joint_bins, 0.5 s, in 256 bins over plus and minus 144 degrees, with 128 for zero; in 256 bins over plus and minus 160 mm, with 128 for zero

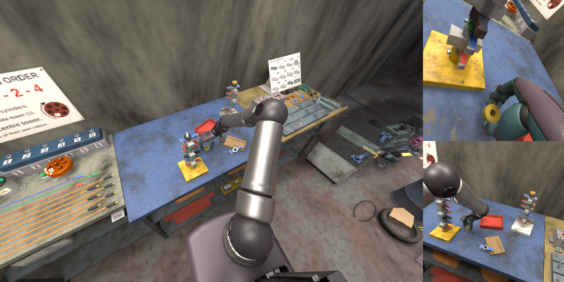R joints 35 61 29 80 18 44 -104, 593 -46 894, -1 0 -100, 33 94 0, 25, tips 15 27 124, 25 66 126, 6 67 125, -10 43 55, -22 42 51. Torso joints 754. Base. Head -19 48. Camera 18 126 1638, 63 -22 -75, -33 -94 0

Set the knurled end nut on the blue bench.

128 128 128 128 128 128 128 27 128 128 128 128 128 128 128 128 128 128 128 128 128 128 128 128 128 128 128 128 128
